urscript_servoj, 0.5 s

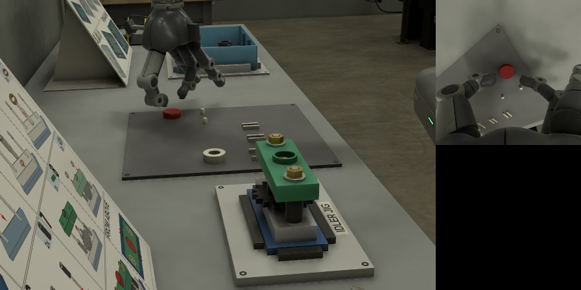R joints -15 36 -37 99 8 64 65, 604 -129 899, 0 0 -100, -43 -90 0, 43, tips 0 -35 158, 30 125 157, 0 32 160, -30 125 157. Torso joints 695. Camera 372 994 1231, 12 -93 -35, -99 -12 -2
servoj([-0.2550, 0.6263, -0.6490, 1.7218, 0.1483, 1.1154, 1.1378])
rq_move(182)
set_thumb([0.000, -0.035, 0.158])
set_index([0.030, 0.125, 0.157])
set_middle([0.000, 0.032, 0.160])
set_ring([-0.030, 0.125, 0.157])
set_torso([0.695])

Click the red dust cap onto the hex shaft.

servoj([-0.2545, 0.6413, -0.6407, 1.7301, 0.1706, 1.0834, 1.1442])
